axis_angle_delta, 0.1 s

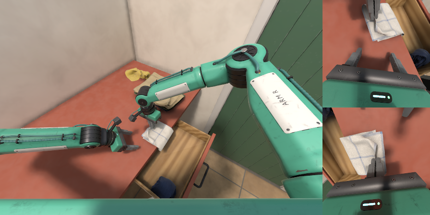R 529 49 852, -7 -10 -99, 56 82 -12, 2. L 448 146 847, 32 -60 -74, -88 -48 1, 79. Base. Head 0 48. Camera 134 2 1444, 67 0 -75, 0 -100 0

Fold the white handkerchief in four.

right position: -0.1 -0.2 1.1; rotation: -0.78 0.63 -0.01 3.4; gripper: 0.0
left position: 0.0 0.0 0.0
base: 0.0 0.0 0.0
head: -0.1 0.0
